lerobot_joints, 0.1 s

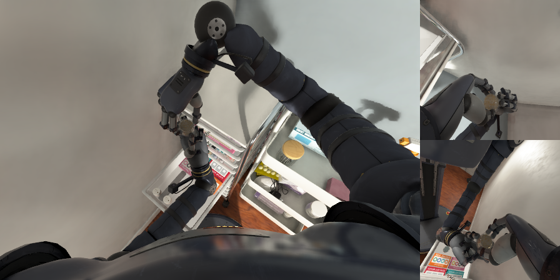R joints 58 16 -51 107 92 -97 -42, 380 22 1036, 0 1 -100, -55 84 0, 33, tips 23 21 124, 23 70 126, 5 67 124, -11 43 56, -22 42 51. L joints -2 -1 -46 79 29 82 121, 376 23 1012, 0 0 100, -97 -22 -1, 30, tips 6 -24 123, 26 -66 125, 7 -71 125, -10 -43 56, -22 -42 51. Torso joints 730. Camera 115 -8 1423, 48 -6 -88, -12 -99 0
{"right_j1.pos": 57.6, "right_j2.pos": 16.3, "right_j3.pos": -50.9, "right_j4.pos": 106.7, "right_j5.pos": 92.0, "right_j6.pos": -96.8, "right_j7.pos": -41.7, "right_grip.pos": 34, "right_thumb_x.pos": 23.4, "right_thumb_y.pos": 21.1, "right_thumb_z.pos": 124.2, "right_index_x.pos": 22.8, "right_index_y.pos": 70.5, "right_index_z.pos": 125.6, "right_middle_x.pos": 4.8, "right_middle_y.pos": 67.2, "right_middle_z.pos": 124.4, "right_ring_x.pos": -10.5, "right_ring_y.pos": 42.6, "right_ring_z.pos": 55.9, "right_little_x.pos": -21.8, "right_little_y.pos": 41.7, "right_little_z.pos": 51.1, "left_j1.pos": -1.7, "left_j2.pos": -0.9, "left_j3.pos": -46.5, "left_j4.pos": 78.8, "left_j5.pos": 29.5, "left_j6.pos": 82.3, "left_j7.pos": 121.3, "left_grip.pos": 31, "left_thumb_x.pos": 5.8, "left_thumb_y.pos": -23.9, "left_thumb_z.pos": 123.2, "left_index_x.pos": 25.6, "left_index_y.pos": -66.2, "left_index_z.pos": 124.5, "left_middle_x.pos": 7.3, "left_middle_y.pos": -71.3, "left_middle_z.pos": 125.3, "left_ring_x.pos": -10.1, "left_ring_y.pos": -43.0, "left_ring_z.pos": 55.9, "left_little_x.pos": -21.8, "left_little_y.pos": -41.7, "left_little_z.pos": 51.2, "t1.pos": 729.5}

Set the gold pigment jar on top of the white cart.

{"right_j1.pos": 58.0, "right_j2.pos": 15.8, "right_j3.pos": -51.2, "right_j4.pos": 105.8, "right_j5.pos": 93.6, "right_j6.pos": -98.2, "right_j7.pos": -44.7, "right_grip.pos": 19, "right_thumb_x.pos": 11.4, "right_thumb_y.pos": 64.1, "right_thumb_z.pos": 105.7, "right_index_x.pos": 21.2, "right_index_y.pos": 46.5, "right_index_z.pos": 117.5, "right_middle_x.pos": 5.1, "right_middle_y.pos": 51.5, "right_middle_z.pos": 117.6, "right_ring_x.pos": -10.2, "right_ring_y.pos": 42.4, "right_ring_z.pos": 56.0, "right_little_x.pos": -21.9, "right_little_y.pos": 41.6, "right_little_z.pos": 51.6, "left_j1.pos": -1.6, "left_j2.pos": -0.6, "left_j3.pos": -46.7, "left_j4.pos": 79.0, "left_j5.pos": 29.6, "left_j6.pos": 81.8, "left_j7.pos": 121.9, "left_grip.pos": 8, "left_thumb_x.pos": 28.4, "left_thumb_y.pos": -66.9, "left_thumb_z.pos": 104.2, "left_index_x.pos": 21.6, "left_index_y.pos": -50.1, "left_index_z.pos": 119.2, "left_middle_x.pos": 5.4, "left_middle_y.pos": -48.7, "left_middle_z.pos": 116.3, "left_ring_x.pos": -10.2, "left_ring_y.pos": -43.3, "left_ring_z.pos": 55.7, "left_little_x.pos": -21.1, "left_little_y.pos": -40.8, "left_little_z.pos": 52.0, "t1.pos": 729.5}
